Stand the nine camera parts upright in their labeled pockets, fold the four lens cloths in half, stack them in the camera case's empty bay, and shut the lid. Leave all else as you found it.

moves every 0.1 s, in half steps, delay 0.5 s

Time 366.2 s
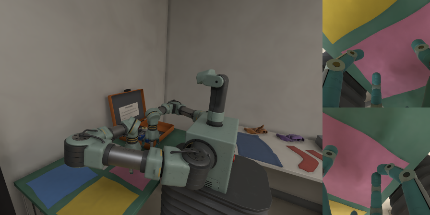C516 R491634461500600500586500449050t500422647i509505646m491505647e529577520 L468634420500600500414500551073t500573647i527485652m473485652e440569357

hold
hold
hold
hold
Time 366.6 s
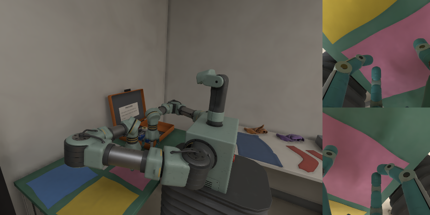C516 R491634461500600500586500449050t500422647i509505646m491505647e529577520 L468634420500600500414500551055t500576647i513492648m487492648e440569357

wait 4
R503502500t500502500 L501502499
R504506498 L501506499
R504512498 L503512500
R504516498 L503516500
R504522501 L503520500
R504526501 L501526501
R507532501500502500500 L503532503500502500500
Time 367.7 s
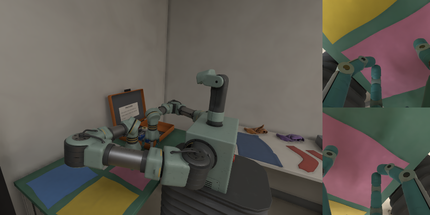C516 R491635461500600500586500449049t500423647i509505646m491505647e529577520 L468635420500600500414500551048t500576647i509495647m491495647e440569357

R507536501 L503538503
R507540501 L501540501
R507540501 L503538500
R504536501 L503536500
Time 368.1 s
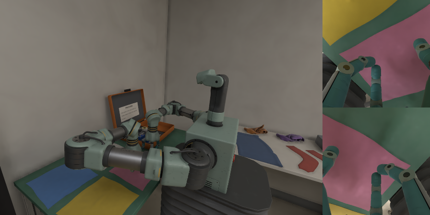C516 R492638461500600500586500449048t500424647i509505646m491505647e529579520 L468638420500600500414500551048t500576647i509495647m491495647e440571357

R503532500 L503532500
R501524499 L503526500
R501520499 L503518500501500501500
R504512498 L503512500
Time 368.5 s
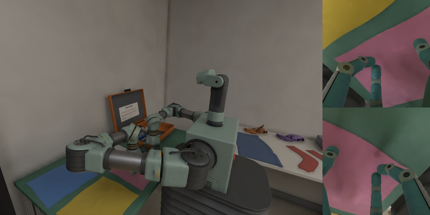C516 R492644461500600500585500448048t500424647i509505646m491505647e530583520 L468644421500600499414501552048t500576647i509495647m491495647e439575358

R503508500
L501502499
hold
hold
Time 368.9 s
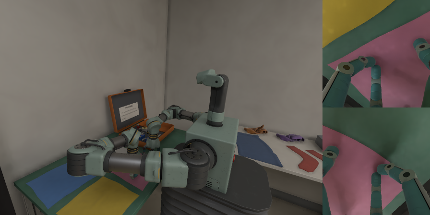C516 R493650461500600500585500448048t500424647i509505646m491505647e530587520 L468650421500600499414501552048t500576647i509495647m491495647e439579358

R501498499 L501500499
R501500499 L501502499
L501504499
hold
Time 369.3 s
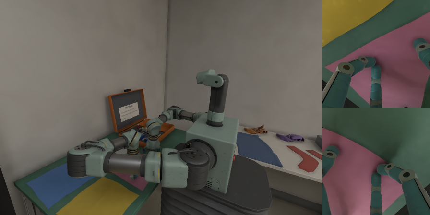C516 R493652462500600500586500448048t500424647i509505646m491505647e530589520 L468651421500600500415500552048t500576647i509495647m491495647e439580358

R501500499
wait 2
Rt500511501
hold
Rt500511500
Rt500510499
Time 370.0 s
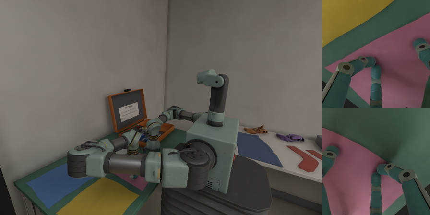C516 R493652461500600500585500448048t500424647i509505646m492505647e530589520 L468652421500600500415500552048t500576647i509495647m491495647e439581358

hold
hold
hold
hold
hold
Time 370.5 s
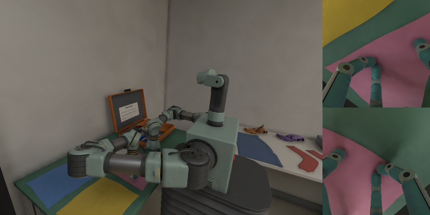C516 R493652461500600500585500448041t500434648i509505646m492505647e530589520 L468652421500600500415500552048t500576647i509495647m491495647e439581358

Rt500492500
hold
Rt500493500
Rt500494500
Rt500494500
Rt500495500
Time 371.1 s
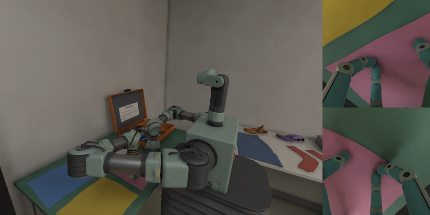C516 R493652461500600500585500448036t500442646i509505646m492505647e530589520 L468652421500600500414500552048t500576647i509495647m491495647e439581358

Rt500495500
Rt500497500
hold
hold
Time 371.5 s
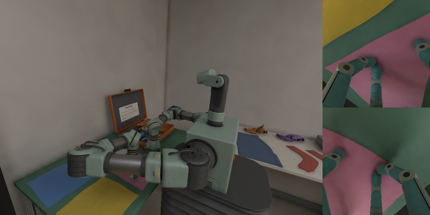C516 R493652461500600500585500448043t500432647i509505646m492505647e530589520 L468652421500600500414500552048t500576647i509495647m491495647e439581358

R500502500499500499500 L500502500499500499500
L500504500
R500504500497500497500 L500504500497500497500
hold
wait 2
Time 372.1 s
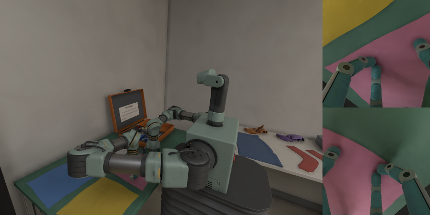C516 R493652461500600500585500448046t500426647i509505646m492505647e530589520 L468652421500600500414500552048t500576647i509495647m491495647e439581358

Rt500511500
Rt500512500
Rt500513500
Rt500508500
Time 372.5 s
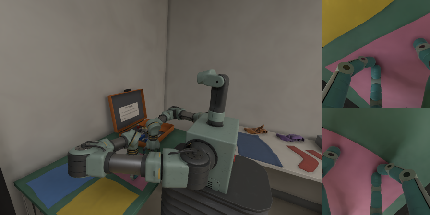C516 R493652461501600499586499448047t500426647i509505646m492505646e531589520 L468652421501600499414502552048t500576647i509495647m491495647e439581359

Rt500505500
hold
hold
hold
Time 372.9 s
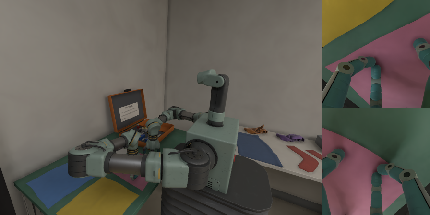C516 R493652461501600499586499448041t500436647i509505646m492505646e531589520 L468652421501600499414502552048t500576647i509495647m491495647e439581359

hold
Rt500492500
hold
Rt500493500
Rt500494500
Rt500494500
Rt500494500
Rt500495500
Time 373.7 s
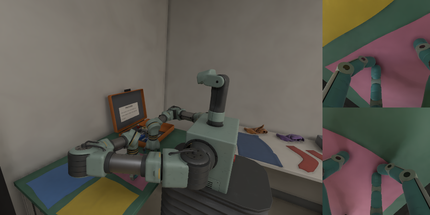C516 R493652461501600499586498448038t500440647i509505646m492505646e531589520 L468652421501600499414502552048t500576647i509495647m491495647e439581359

hold
hold
R500504500498500496500 L501504499500500497500
R500506500
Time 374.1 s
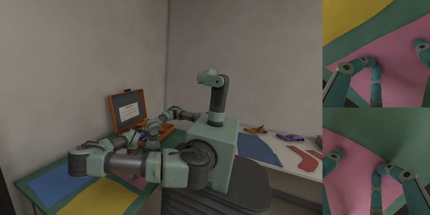C516 R493652461501600499586499448042t500433647i509505646m492505646e531589520 L468652421501600499414502552048t500576647i509495647m491495647e439581359

L500506500498500496500
R500506500498500496500
hold
Lt500501500
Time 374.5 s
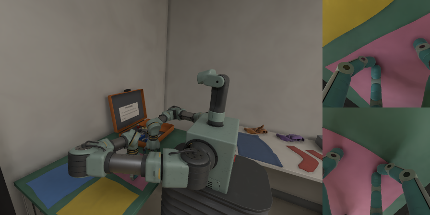C516 R493652461501600499586499448043t500431647i509505646m492505646e531589520 L468652421501600499414502552048t500576647i509495647m491495647e439581359

Lt500504499
Lt500502500
hold
Lt500500499
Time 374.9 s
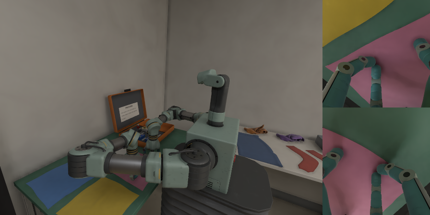C516 R493652461501600499585499448043t500431648i509505646m492505646e530589520 L468652421503600499414503552048t500576647i509495647m492495647e439581359

Rt500512500 Lt500502499
hold
Rt500512500 Lt500501500
Rt500512499 Lt500499500
R504506498 Lt500502500
Rt500508500 Lt500501500
hold
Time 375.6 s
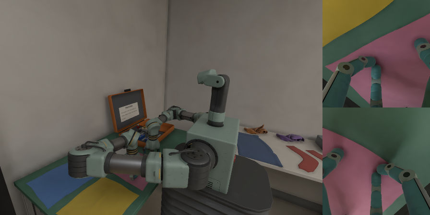C516 R493652461501600499585499448042t500432647i509505646m492505646e530589520 L468652421503600498414503552049t500577646i509495647m492495647e439581359

Lt500502500
Lt500505499
Lt500507498
Lt500508497
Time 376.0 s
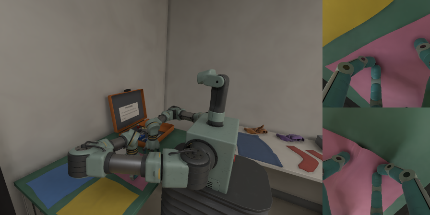C516 R492652461502600499585498448035t500443646i509505646m492506646e530589520 L468652421503600498414503552049t500577647i509495647m492495647e439581359

hold
Lt500498500
Lt500493502
Lt500486503
Lt500483504
Lt500484503
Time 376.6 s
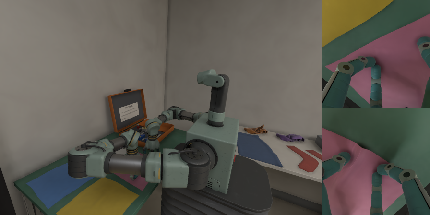C516 R492652462502600499585498448035t500443646i509505646m492506646e530589520 L468652421503600498415503552053t500583645i509495647m492495647e439581359

Lt500484502
Lt500481502
Lt500477502
Lt500481500
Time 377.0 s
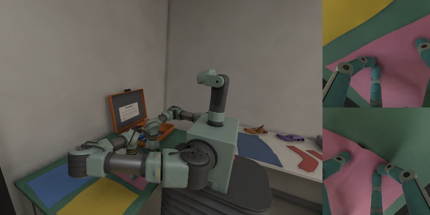C516 R492652462502600499585498448035t500443646i509505646m492506646e530589520 L468652421503600498415504552048t500576646i509494647m492494647e439581359

Lt500488499
Lt500492498
Lt500496499
hold
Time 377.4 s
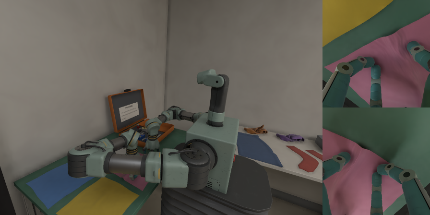C516 R492652462502600499585498448035t500443646i509505646m492506646e530589520 L468652421502600499414502552041t500564648i509493647m492494647e439581359

Lm500499500
hold
hold
Rt500517500
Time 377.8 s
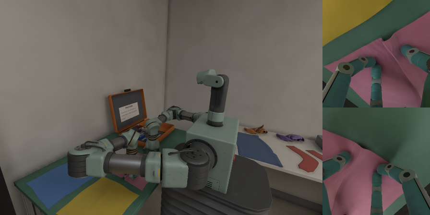C516 R492652462502600499586498448035t500443646i509505646m492506646e530589520 L468652422502600499414502552033t500555647i509495647m492496647e439581359

hold
Rt500517500
Rt500516500
Rt500515500
R510508495497500494500
hold
R511508497
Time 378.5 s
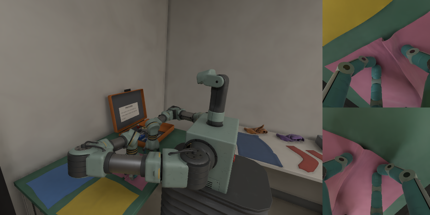C516 R492652462501600499585498448033t500447647i509505646m492506646e530589520 L468652421502600499415502552033t500555646i508495647m492496646e439581359

Rt500511499
hold
hold
Lt500483500
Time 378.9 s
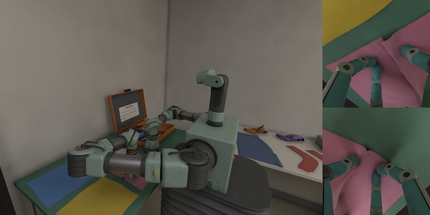C516 R491652462501600499585499448027t500455648i509505646m491505647e530589520 L468652421502600499415502552033t500555646i508495647m492496647e439581359

hold
Lt500483500
Lt500483500
Lt500484499
Lt500486499
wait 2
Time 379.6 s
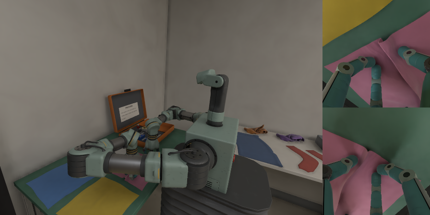C516 R491652462501600499585499448027t500456648i509505646m491505647e531589520 L467652422502600499414502552030t500549647i508494647m492495647e439581359

hold
R510508495498500496500 L508506494497502497500
R508506497500500497500 L505504494
R507504498 L504504496497500500500
R507504498501500499500 L504502496499500501500
hold
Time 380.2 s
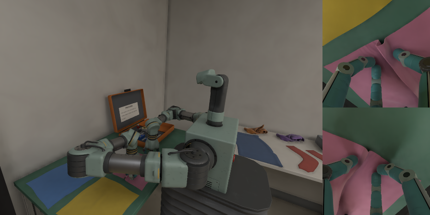C516 R491652462501600499585499448026t500456648i509505646m491505647e531589520 L467652422501600500414501552025t500541648i509494647m492495647e439581358

hold
hold
hold
Rt500512499
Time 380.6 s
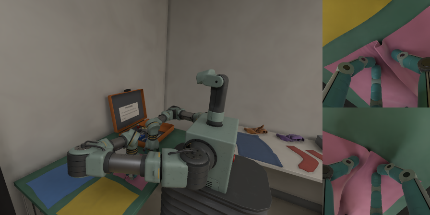C516 R491652462500600500585500448025t500458648i509505646m491505647e530589520 L467652422501600500415501552022t500538647i508494647m492495647e439581359

Rt500513499
Rt500513499
hold
hold
hold
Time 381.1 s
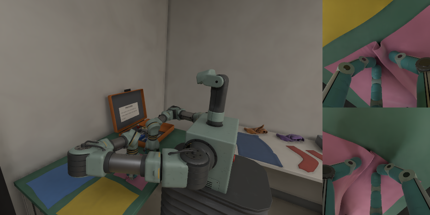C516 R491652462500600500585500448022t500463647i508505646m491504647e530589520 L467652421500600500415500552018t500533647i508495647m491496646e439581359

hold
hold
hold
Lt500490500
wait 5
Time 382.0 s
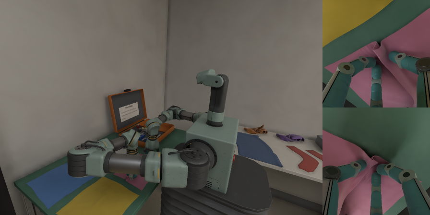C516 R491652462499600500585501448016t500472647i508505646m491505647e530589520 L467652422500600499415501552018t500533647i508495647m491496647e439581359

hold
hold
hold
Rt500502499i496498500m504497500 Lt500498499i495503500m504502500
hold
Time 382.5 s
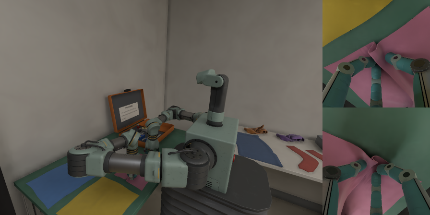C516 R491652462499600500585501448016t500472647i508505646m491505647e530589520 L467652422500600500415500552014t500526647i508495647m492495647e439580359

Ri496498500m505497499 Lm505503500
Ri496498500m501501500 Li499500499m505503500
Ri495498500 Lm506503499
Ri495498500 Lt500495499i492504496m507504496
Rt500504499i495497497m507498497 Lt500487495i480510488m516509488
Rt500513495i486491489m518492489 Lt500480491i471514479m524514479
Rt500520491i477486480m527487480 Lt500483491i470513477m527513477
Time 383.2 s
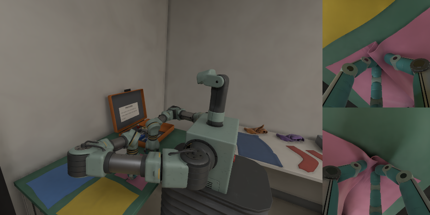C516 R492652461500600500586500448011t500473647i506503647m493502647e530589520 L467652421500600499415501552009t500524646i506498647m494497647e439580359

Rt500519491i474486478m529486478 L500500500m527512478
Rt500513494 Li471512478
hold
hold
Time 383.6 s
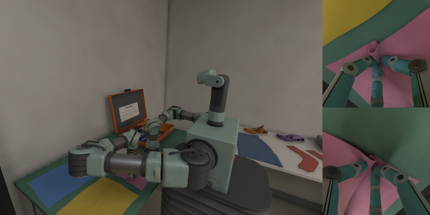C516 R492652462500600500585500448008t500476646i503502647m492502647e530589520 L468652421501600499415501552002t500517644i506502646m496501646e439581359

R500498500 L500498500
R500496500 L500496500
R501492499 L500492500
R501488499 L500486500
R503482497i473489479 L501482499
R503480497t500512494i472489478 L504478498
R503478497 L504478498
